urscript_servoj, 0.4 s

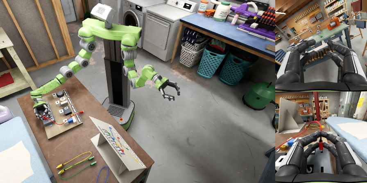R joints 27 34 30 18 117 -94 22, 733 -253 101, 62 78 -6, 78 -62 -4, 0, tips 19 -5 146, 18 4 146, -18 10 146, -18 -11 146. L joints 40 6 66 80 139 82 -134, 495 641 426, 54 83 -10, 71 -52 -48, 29, tips 18 23 147, 18 -23 146, -18 -23 146, -18 23 146. Torso joints 635. Base. Camera 1168 567 1078, -68 -17 -71, -29 95 6
servoj([0.4724, 0.5876, 0.5172, 0.3186, 2.0354, -1.6393, 0.3914]) # right
rq_move(255) # right
set_thumb([0.019, -0.005, 0.146]) # right
set_index([0.018, 0.004, 0.146]) # right
set_middle([-0.018, 0.010, 0.146]) # right
set_ring([-0.018, -0.011, 0.146]) # right
servoj([0.7024, 0.1065, 1.1595, 1.3972, 2.4174, 1.4382, -2.3391]) # left
rq_move(196) # left
set_thumb([0.018, 0.023, 0.147]) # left
set_index([0.018, -0.023, 0.146]) # left
set_middle([-0.018, -0.023, 0.146]) # left
set_ring([-0.018, 0.023, 0.146]) # left
set_torso([0.635])
set_base([0.000, 0.000, 0.0000])

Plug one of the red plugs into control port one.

servoj([0.4755, 0.5993, 0.4989, 0.3131, 2.0388, -1.6422, 0.3797]) # right
set_thumb([0.018, 0.024, 0.125]) # right
set_index([0.018, -0.037, 0.113]) # right
set_middle([-0.018, -0.031, 0.116]) # right
set_ring([-0.018, 0.030, 0.117]) # right
rq_move(195) # left
